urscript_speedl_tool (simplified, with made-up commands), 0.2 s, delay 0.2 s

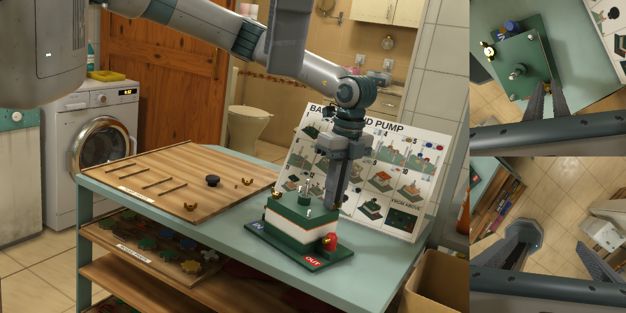R 44 34 396, 0 100 0, -5 0 -100, 128. L 277 410 955, 0 100 0, 87 0 50, 15. Camera 530, 4 32 95, 99 -11 0

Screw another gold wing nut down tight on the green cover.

right: speedl(in_tool([0.000, 0.000, 0.000, 0.00, 0.00, 0.00]), a=5)
right: rq_move(0)
left: speedl(in_tool([-0.001, 0.000, 0.005, 0.00, 0.00, 2.02]), a=5)
left: rq_move(254)
